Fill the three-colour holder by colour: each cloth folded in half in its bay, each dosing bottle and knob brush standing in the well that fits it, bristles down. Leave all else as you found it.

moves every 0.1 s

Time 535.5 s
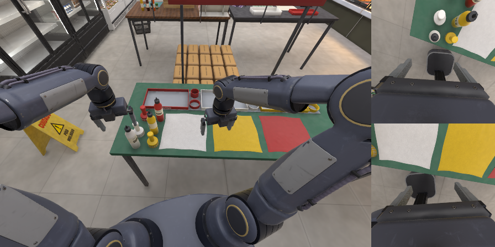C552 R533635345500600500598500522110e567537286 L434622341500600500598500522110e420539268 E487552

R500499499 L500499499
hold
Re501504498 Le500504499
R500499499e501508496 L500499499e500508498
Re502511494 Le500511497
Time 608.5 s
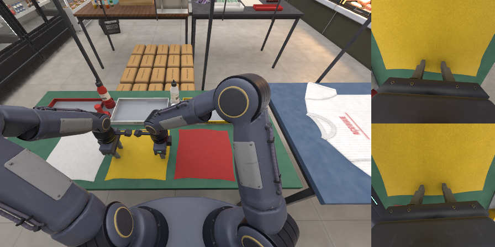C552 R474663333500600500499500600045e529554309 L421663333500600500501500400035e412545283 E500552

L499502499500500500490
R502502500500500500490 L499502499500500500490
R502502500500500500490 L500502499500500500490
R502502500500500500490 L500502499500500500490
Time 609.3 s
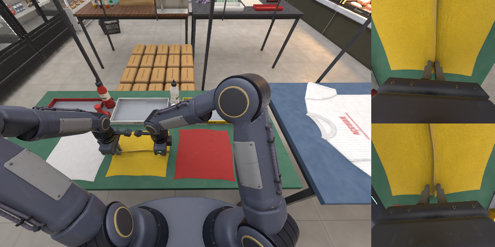C552 R474663333500600500499500600017e529554309 L421663333500600500501500400007e412545283 E500552

R502502499500500500491
R502502499500500500495
hold
R502499498 L500500499
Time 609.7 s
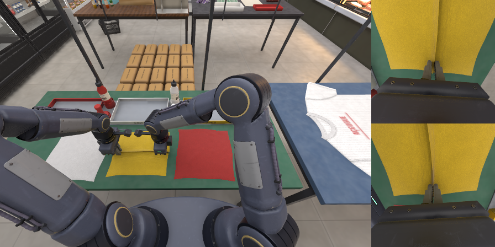C552 R474663333499600500499500600003e530554309 L421663333500600500501500400007e412545283 E500552

R502497498 L500498499
L500497499500500500495
hold
hold
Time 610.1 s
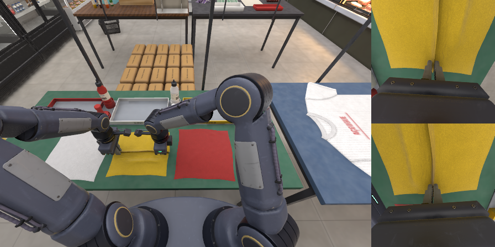C552 R475662333500600500499500600003e530554308 L421662333500600500501500400003e412545282 E500552

hold
hold
hold
R501487500 L501487499
R500474500 L502474499
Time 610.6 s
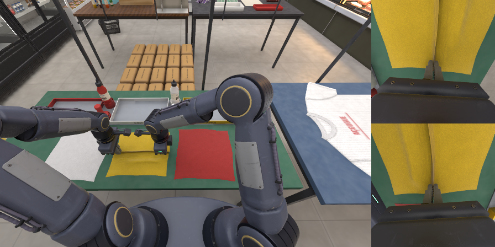C552 R475661333500600500499500600003e531553307 L421661333500600500501500400002e413544280 E500552

R500459499 L502459499
R500451499 L501451499
R500445499 L501445499
R501445497 L502444497
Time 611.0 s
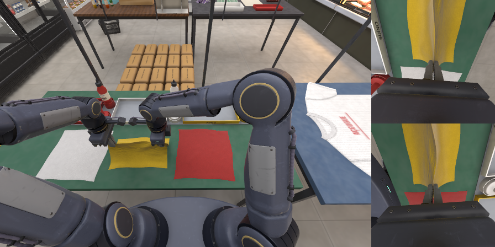C552 R474641333500600500499500600003e537547302 L421642333500600500501500400002e416539268 E500552

R503445492502500500500 L505445492501500500500
R507449486504500500500 L509449486503500500500
R520465483507500500500 L521465483507500500500
R534484486509500500500 L534484486509500500500
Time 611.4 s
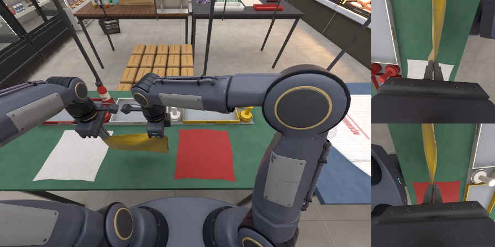C552 R478622328500600506499494600003e545540291 L426622328500600506501506400002e422536252 E500552

R545495502509500500500 L544495501509501500500
R550498518508501500500 L549498518508501500500
R550500529507501499500 L550500529507500500500
R549500532506500499500 L549499533507500500500
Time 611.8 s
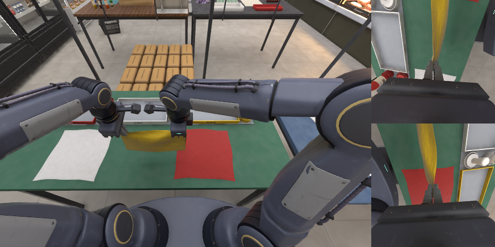C552 R497620334500598517500483598003e558536282 L444621334499599517501517401002e421536254 E500552

R548499532506500500500 L548499533506500500500
R547499533506500500500 L546499533506500499500
R547499533506500500500 L546499533506500499500e503508547
R546499532505500500500 L545499533506500500500
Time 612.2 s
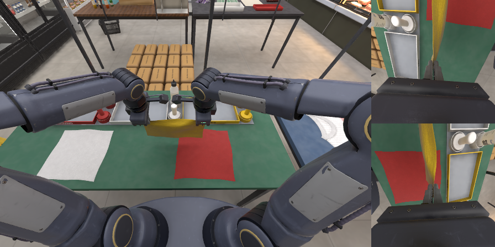C552 R517620348500597525499475597003e567536279 L464620348500597525501525403002e420538273 E500552

R546499532505500500500 L545499533506500500500
R546499534506500500500 L546499534507500500500
R544498534506500500500 L543499534507500500500
R545498536506500499500 L543499535506500500500
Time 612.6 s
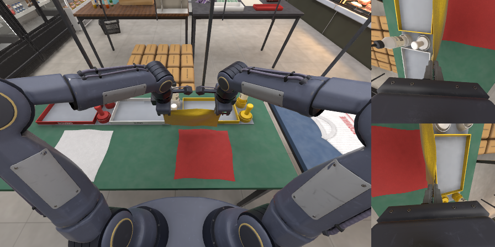C552 R536620362499595532499468595003e572537278 L483620362499594533501533406002e428542291 E500552

R543499537506501499500 L542499537506500500500
R541499539507501500500 L541498539507500500500
R537498541507500500500 L536498542507501500500
R532498545507500500500 L531498545508501500500
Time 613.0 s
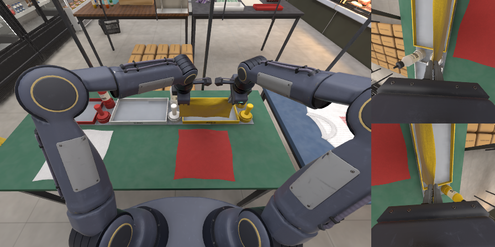C552 R553620378500591540500460591003e574540284 L499620378499592540500540408002e441549306 E500552

R524499550508500500500 L523500551508500499500
R515501552507500500500 L514501553507500499500
R507502551505500500500 L506502552505500500500
R503505548504500500500 L502504549504500500500
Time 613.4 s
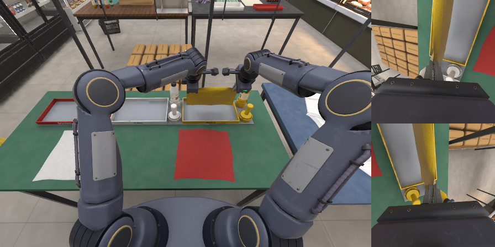C552 R561621400499588548499452588003e574547297 L507621400500588548500548412002e452559316 E500552

R500510544 L500510544
R499516538 L498516539
R498526525 L497527526e509530519
R498534510e494515517 L498534510
